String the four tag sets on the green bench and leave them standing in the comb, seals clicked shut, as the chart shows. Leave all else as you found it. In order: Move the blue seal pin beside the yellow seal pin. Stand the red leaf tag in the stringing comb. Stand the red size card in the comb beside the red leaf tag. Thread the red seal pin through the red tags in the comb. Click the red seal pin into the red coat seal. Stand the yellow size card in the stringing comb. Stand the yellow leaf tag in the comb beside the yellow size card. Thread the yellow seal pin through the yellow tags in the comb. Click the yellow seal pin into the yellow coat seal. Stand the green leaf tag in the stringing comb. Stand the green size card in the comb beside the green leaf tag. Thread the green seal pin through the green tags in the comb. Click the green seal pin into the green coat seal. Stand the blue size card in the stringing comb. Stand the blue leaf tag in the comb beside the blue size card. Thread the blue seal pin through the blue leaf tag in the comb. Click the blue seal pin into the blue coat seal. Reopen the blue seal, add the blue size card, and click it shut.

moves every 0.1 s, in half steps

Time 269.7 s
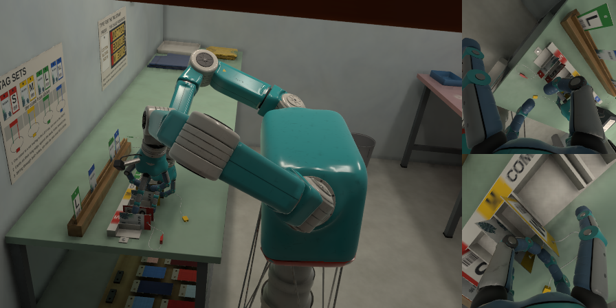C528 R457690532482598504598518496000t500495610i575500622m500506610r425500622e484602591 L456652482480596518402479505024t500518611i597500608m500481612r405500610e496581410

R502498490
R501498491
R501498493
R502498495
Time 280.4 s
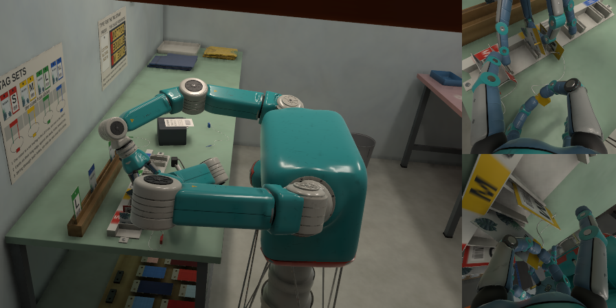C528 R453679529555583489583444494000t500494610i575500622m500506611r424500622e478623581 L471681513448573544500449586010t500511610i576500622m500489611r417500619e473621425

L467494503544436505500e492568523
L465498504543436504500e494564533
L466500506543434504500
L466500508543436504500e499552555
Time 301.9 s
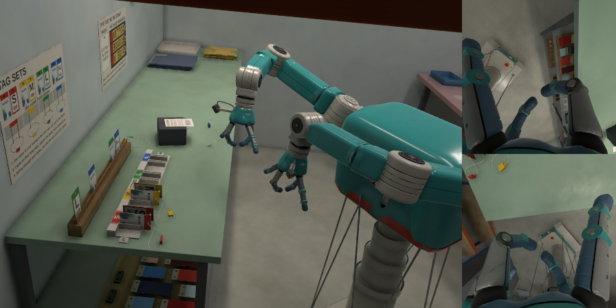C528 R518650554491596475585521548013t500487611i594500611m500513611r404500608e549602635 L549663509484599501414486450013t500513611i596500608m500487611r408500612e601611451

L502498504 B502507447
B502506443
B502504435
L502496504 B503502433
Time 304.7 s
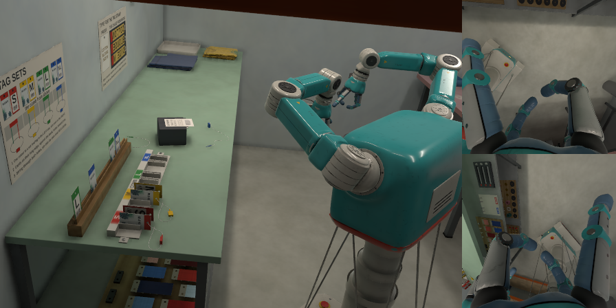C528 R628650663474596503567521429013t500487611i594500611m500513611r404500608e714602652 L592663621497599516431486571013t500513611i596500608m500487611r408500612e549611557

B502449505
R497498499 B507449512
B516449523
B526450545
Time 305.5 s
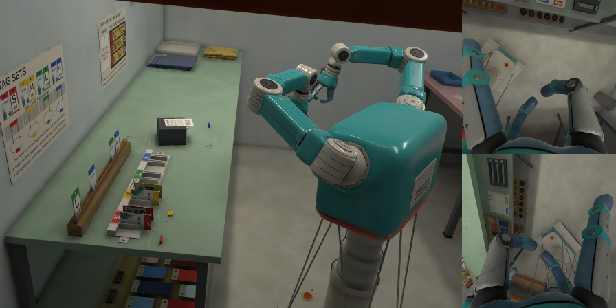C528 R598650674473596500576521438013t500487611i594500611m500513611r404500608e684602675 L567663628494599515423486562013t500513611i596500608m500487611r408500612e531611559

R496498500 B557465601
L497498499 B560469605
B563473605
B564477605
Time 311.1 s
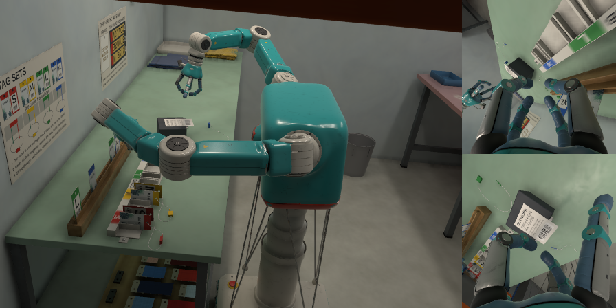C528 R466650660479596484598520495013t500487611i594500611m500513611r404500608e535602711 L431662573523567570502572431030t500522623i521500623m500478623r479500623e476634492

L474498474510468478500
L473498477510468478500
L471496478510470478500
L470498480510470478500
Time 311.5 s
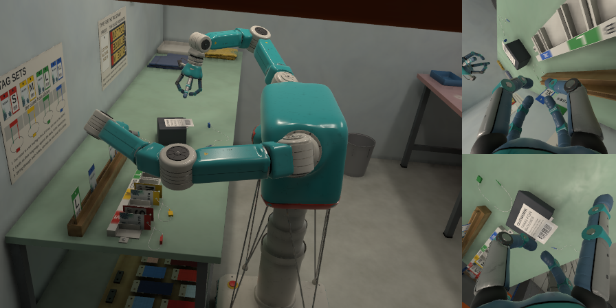C528 R466650660479596484598520495013t500487611i594500611m500513611r404500608e535602711 L426662568517559579528574439030t500522623i522500623m500478623r478500623e478637487

L469498483510470478500
L467498484510468478500
L466496486510468478500
L466498491510470478500
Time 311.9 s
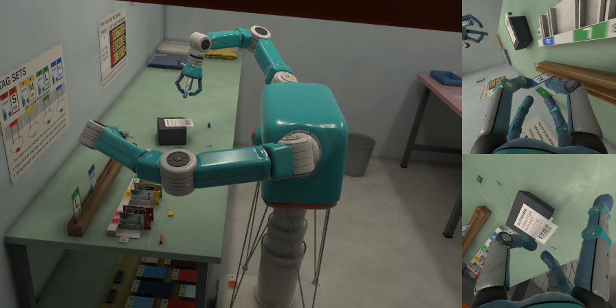C528 R466650660479596484598520495013t500487611i594500611m500513611r404500608e535602711 L417662564504549587556571457030t500522623i522500623m500478623r478500623e478639485

L465498495511472480500
L471498499510476483500
L477498503508482488500
L488498503504490494500
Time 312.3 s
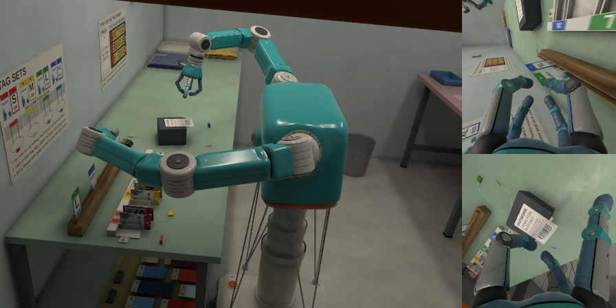C528 R466650660479596484598520495013t500487611i594500611m500513611r404500608e535602711 L410662564494543590571565474030t500522623i522500623m500478623r478500623e478641486

hold
hold
L499512513500500500500
L498526527502500499500
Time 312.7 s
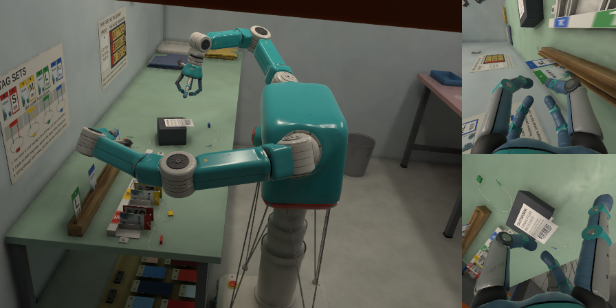C528 R466650660479596484598521495013t500487611i594500611m500513611r404500608e535602711 L409663565493542590572564475030t500522623i522500623m500478623r478500623e478642487

L500528530
L499522524
L501518519
L503514516t500496500i497500500m500503500r504500500
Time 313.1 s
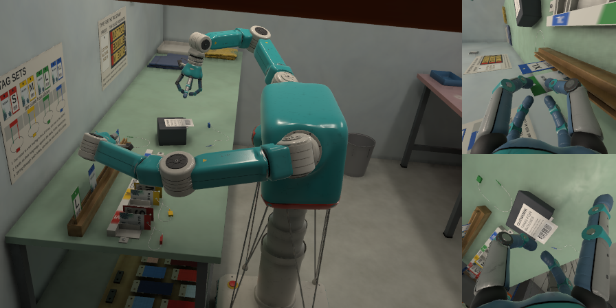C528 R466650660479596484598520495013t500487611i594500611m500513611r404500608e535602711 L408669570494542591572564475030t500522623i522500623m500478623r478500623e478645492

L504508509t500495500i496500500m500504500r505500500
L503500503i496500500m500504500r505500500
Lt500495500i495500500m500504500r505500500
Lt500495500i496500500m500504500r505500500
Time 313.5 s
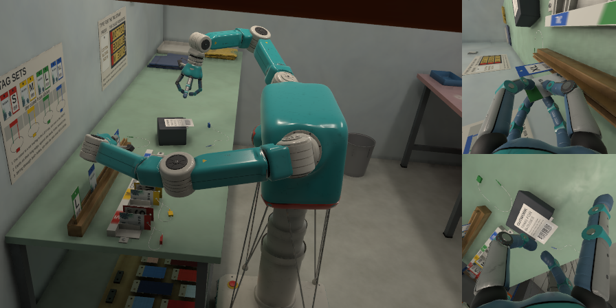C528 R466650660479596484598520495013t500487611i594500611m500513611r404500608e535602711 L409671572494542591572564475021t500516623i518500623m500482623r483500623e478646493

Lt500495500i495500500m500504500r505500500
Lt500495500i495500500m500505500r505500500
Lt500501500i495500500m500505500r506500500
Li495500500m500505500r506500500
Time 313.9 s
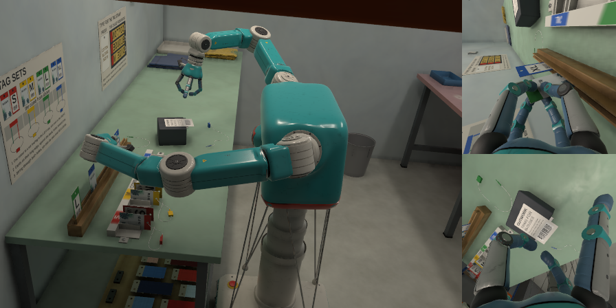C528 R466650660479596484598520495013t500487611i594500611m500513611r404500608e535602711 L409671572494542591572564475013t500513624i513500623m500486623r488500624e478645493

Lt500501499i495500500m500505500r506500500
Li500500499m500505500r506500500
Lm500505500r505500499
Lm500506500
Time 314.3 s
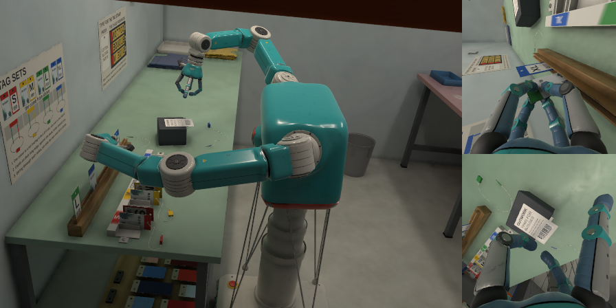C528 R466650660479596484598520495013t500487611i594500611m500513611r404500608e535602711 L409671572494542591572564475010t500514623i512500624m500491624r494500624e478645493

Lt500499500i497500499m500503499r504500498
Lt500496498i492500497m500508495r509500495
Lt500495498i490500496m500509494r510500494
L500494500
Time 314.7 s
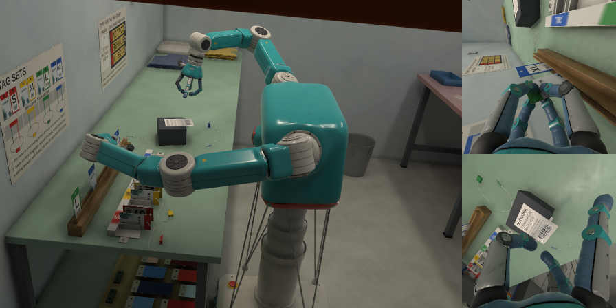C528 R466650660479596484598520495013t500487611i594500611m500513611r404500608e535602711 L409671572494542591572564475006t500512622i510500623m500493624r495500624e478645493

L500482500t500495498i491500495m500510494r511500493
L499468498t500495498i490500495m500511494r513500493
L505452496496504506500t500495497i489500494m500513492r515500491
L517444495490512513500t500494497i488500494m500514491r517500490
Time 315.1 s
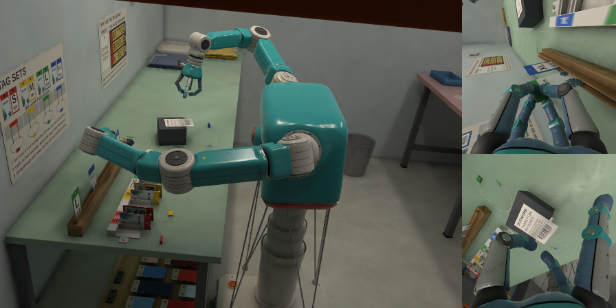C528 R466650660479596484598520495013t500487611i594500611m500513611r404500608e535602711 L409664572495544590570566472003t500509621i507500622m500493623r495500624e477642492

L540462492479526526500t500496498i491500495m500513492r515500491
L557486487469538539500t500497499i492500496m500512493r514500492
L561500485462542544500
L562508487460544545500
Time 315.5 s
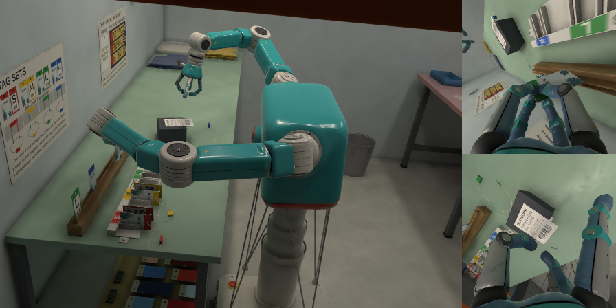C528 R466650660479596484598520495013t500487611i594500611m500513611r404500608e535602711 L421662569502564577537571440003t500509621i507500622m500493623r495500624e478634486

L560518488461544547500
L555524487459544548500t500497498i491500495r515500491
L555526487459542548500e505474485
L555528487461542547500e506472484
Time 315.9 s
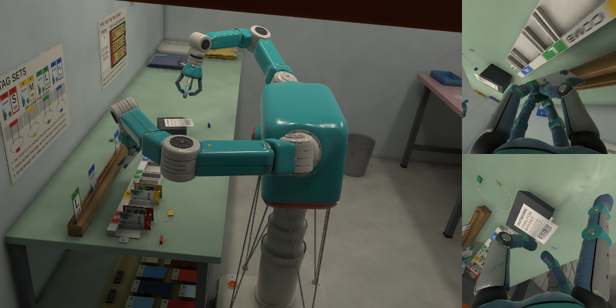C528 R466650660479596484598520495013t500487611i594500611m500513611r404500608e535602711 L433669566497585553489552416003t500509621i507500622m500493623r495500624e479627481

L557526487460542545500e507470486
L559522486459542546500e506464493
L560522488459542546500
L557524487460542545500
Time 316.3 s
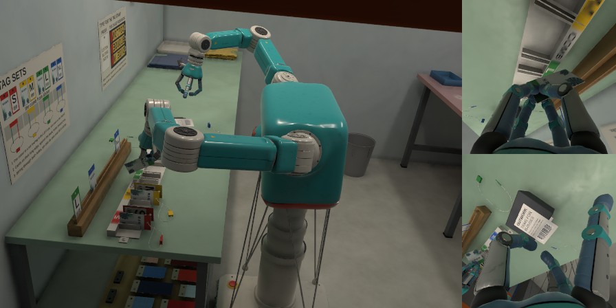C528 R466650660479596484598520495013t500487611i594500611m500513611r404500608e535602711 L446675562478593528449514415003t500509621i507500622m500493623r495500624e481619479

L554528488463540542500
L547528489468536537500
L537522491475528528500
L526512495482518519500
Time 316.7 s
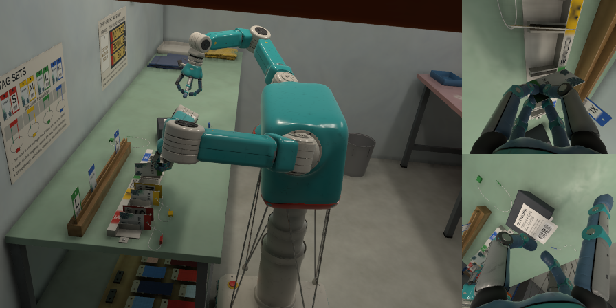C528 R466650660479596484598520495013t500487611i594500611m500513611r404500608e535602711 L454680560462591516431484430003t500509621i507500622m500493623r495500624e480615481

L514504498491508508500
L504500498
L499498498500500500500
hold
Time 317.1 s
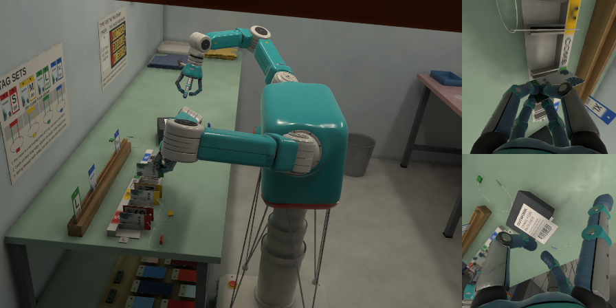C528 R466650660479596484598520495013t500487611i594500611m500513611r404500608e535602711 L455681559459590514429478433003t500509621i507500622m500493623r495500624e480615482

L504498500500502500500
L514498496503510501500
L520498491505516502500
L517498493504512500500
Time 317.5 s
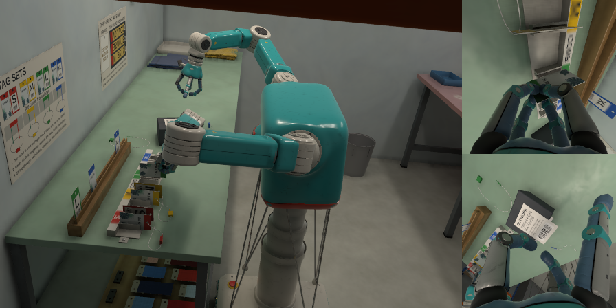C528 R466650660479596484598520495013t500487611i594500611m500513611r404500608e535602711 L458681558460589519424479438003t500509621i507500622m500493623r495500624e481616479

hold
hold
hold
L502504504500502500500
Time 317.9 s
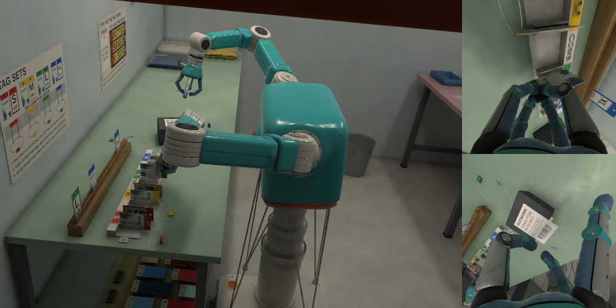C528 R466650660479596484598520495013t500487611i594500611m500513611r404500608e535602711 L458681558460589520423479439003t500509621i507500622m500493623r495500624e481616478

L500514506498504501500
L502520504
L503522501
L502518499
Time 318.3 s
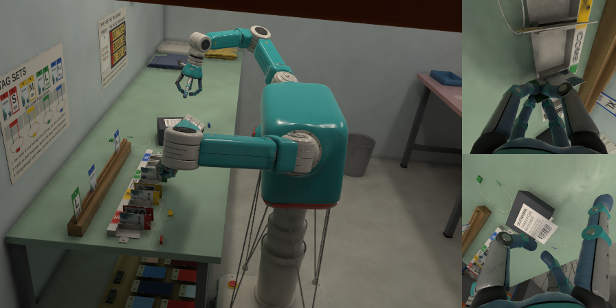C528 R466650660479596484598520495013t500487611i594500611m500513611r404500608e535602711 L458686559460590520423479440003t500509621i507500622m500493623r495500624e481619479

L500512500e498502501
L502506499
hold
hold
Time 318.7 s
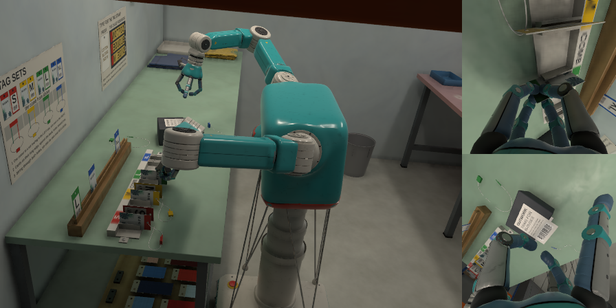C528 R466650660479596484598520495013t500487611i594500611m500513611r404500608e535602711 L458688559460590520423479440003t500509621i507500622m500493623r495500624e480619479

hold
Lt500499499i495500497m500506496r507500496
Lt500500499i499500500m500501500r501500500
Lt500502500i502500500m500499500r499500500
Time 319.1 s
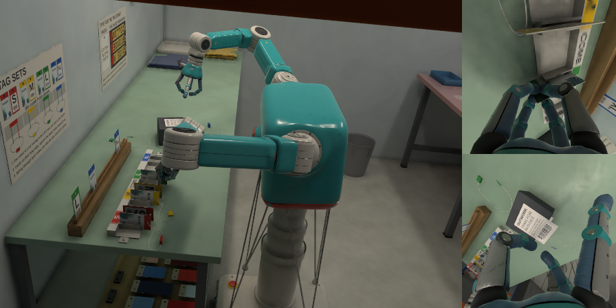C528 R466650660479596484598520495013t500487611i594500611m500513611r404500608e535602711 L458688559460590520423479440005t500510621i508500622m500492624r494500625e480619479

Lt500503500i503500500m500498500r497500500
Lt500504500i504500499m500497499r496500499
Lt500508501i508500500m500491499r489500499
Li508500501r489500499
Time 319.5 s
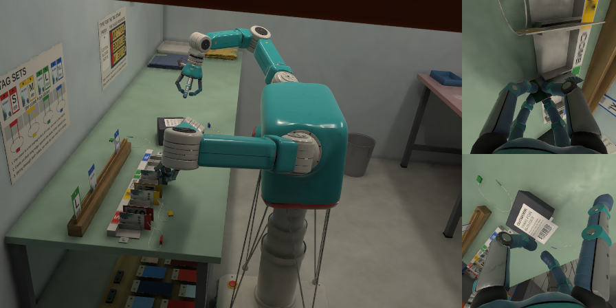C528 R466650660479596484598520495013t500487611i594500611m500513611r404500608e535602711 L458688559460590520423479440012t500514621i512500621m500489623r490500624e480619479

Lt500504502
Li504500501
Lr498500500
L503490501
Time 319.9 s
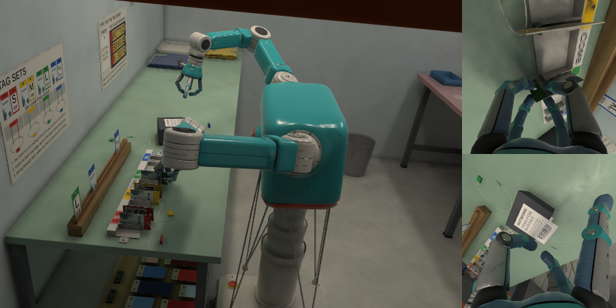C528 R466650660479596484598520495013t500487611i594500611m500513611r404500608e535602711 L458688559460590520423479440023t500518623i518500623m500482623r481500623e480619479

L506478500
L504460494500494500500t500503500i504500500m500497500r497500500
L494444485498482501500
L470442465496464502500m500497500
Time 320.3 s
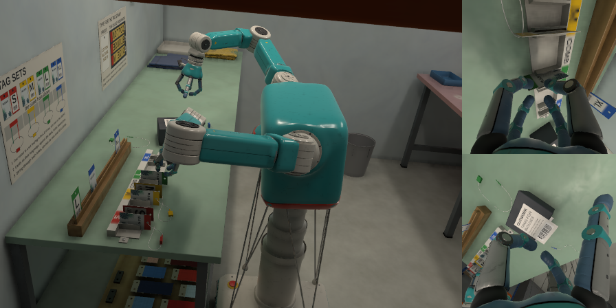C528 R466650660479596484598520495013t500487611i594500611m500513611r404500608e535602711 L458680557459589517426478436027t500520623i520500623m500480623r480500623e481615479

L443452437493442505500e510468493
L425462421492430506500e508472499
L419466417490426507500
L421468416490426507500
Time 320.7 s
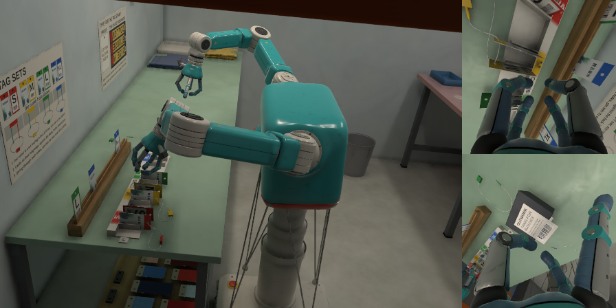C528 R466650660479596484598520495013t500487611i594500611m500513611r404500608e535602711 L440671538454588485473471408030t500521623i522500623m500478623r478500623e483609478

L423466415490426507500
L420464414490426507500
L420464412490426507500
L423470420491432508500
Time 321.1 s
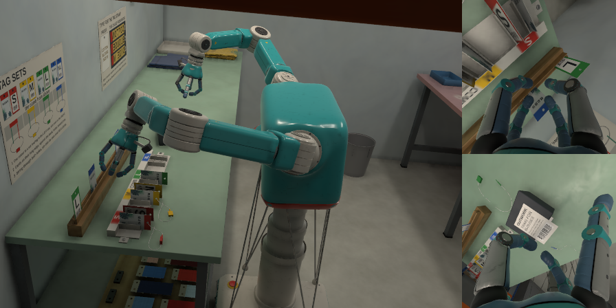C528 R466650660479596484598521495013t500487611i594500611m500513611r404500608e535602711 L425664521465584459521464409030t500521623i522500623m500478623r478500623e482608482

L427478431492438508500
L431484440492444506500
L441492453491452504500
L453498466493462503500
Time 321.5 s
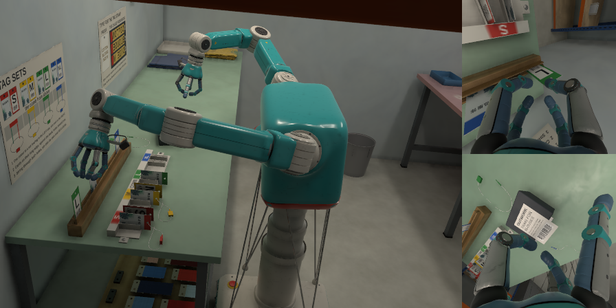C528 R466650660479596484598521495013t500487611i594500611m500513611r404500608e535602712 L410661507484580442558461429030t500521623i522500623m500478623r478500623e478613496

L472500479495478504500
hold
L499496498
hold
L500498500
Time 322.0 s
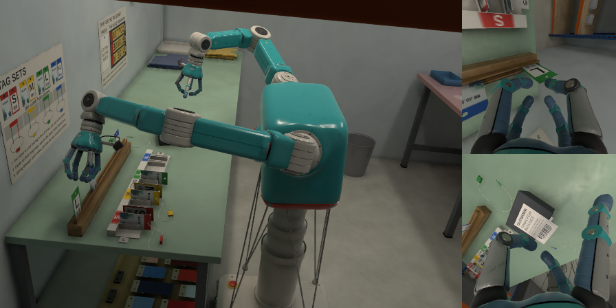C528 R466650660479596484598521495013t500487611i594500611m500513611r404500608e536602711 L407661504488579439566460436030t500521623i522500623m500478623r478500623e477616503

L502508490500500500500
L503522477
L502526473498498501500
L501522476
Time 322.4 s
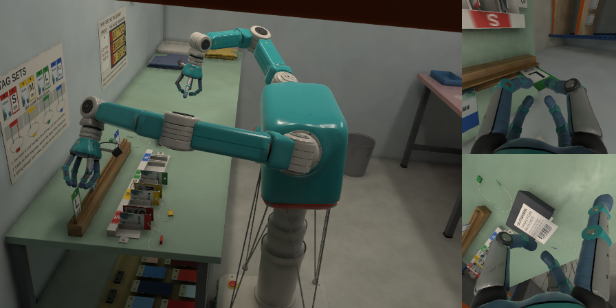C528 R466650660479596484598520495013t500487611i594500611m500513611r404500608e535602711 L407665501489578439566460436030t500521623i522500623m500478623r478500623e477618499

L501516482
L502514484t500497500i499500500m500502500r502500500
L502510490t500495500i496500500m500504500r505500500
Lt500495500m500504500
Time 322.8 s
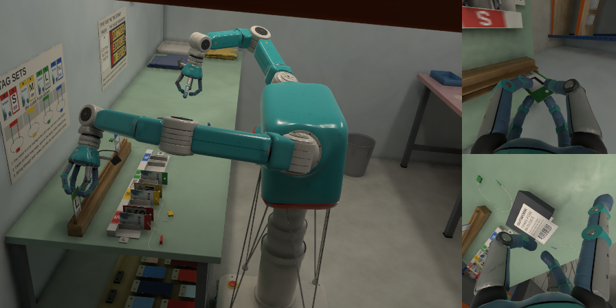C528 R466650660479596484598520495013t500487611i594500611m500513611r404500608e535602711 L407669497489578438566460437026t500519623i521500623m500480623r480500623e476619497

Lt500495500i496500500m500505500r505500500
Lt500495500i496500500m500505500r505500500
Lt500495500i496500500m500505500r505500500
Lt500495500i496500500m500505500r505500500
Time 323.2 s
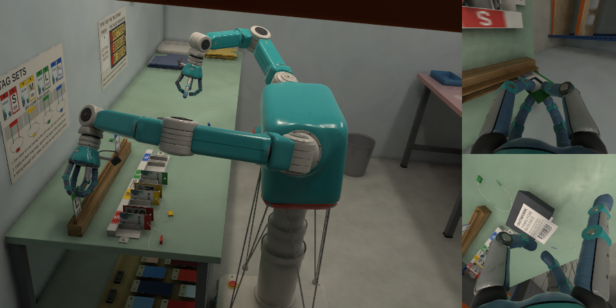C528 R466650660479596484598520495013t500487611i594500611m500513611r404500608e535602711 L407669497489578438566460437015t500513623i517500623m500485623r485500623e476619497

Lt500495500i496500500m500505500r505500500
Lt500495500i496500500m500505500r506500500
Lt500495500i496500500m500505500r506500500
Lt500495500i495500500m500505500r506500500
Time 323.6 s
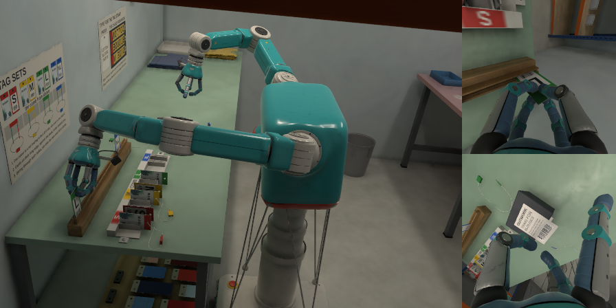C528 R466650660479596484598520495013t500487611i594500611m500513611r404500608e535602711 L407669497489578438566460437005t500508624i513500623m500490623r490500624e476619497

Lt500500499i495500500m500506499r501500499
Li495500500m500501499
L502498499i495500500
Lt500497499i498500499m500504498r504500498
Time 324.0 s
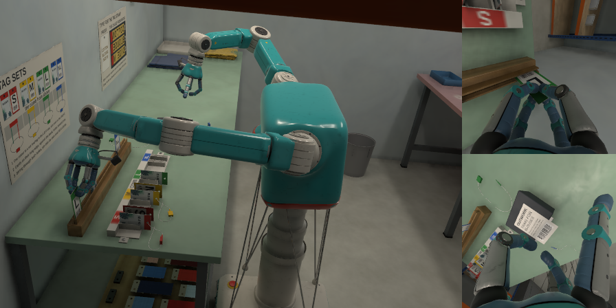C528 R466650660479596484598520495013t500487611i594500611m500513611r404500608e535602711 L407669497489578438566460437004t500509623i509500624m500491624r490500624e477619497

Lt500493497i493500495m500511495r511500495
Lt500489494i487500491m500517491r517500491
Lt500487493i483500489m500519489r518500489
L502496499i484500490m500517489r517500490
L502486499
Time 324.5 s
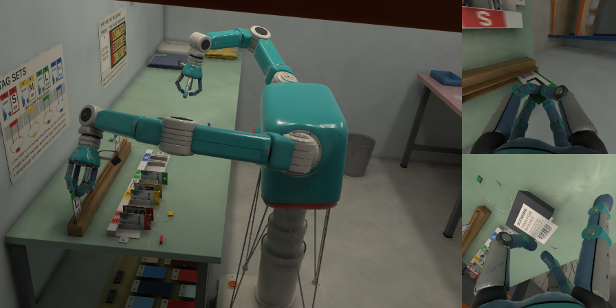C528 R466650660479596484598520495013t500487611i594500611m500513611r404500608e535602711 L407669497489578438566460437000t500506623i507500623m500493623r493500623e477619497

L500472500
L502460506499508498500
L510456513495518493500
L520468526489536485500
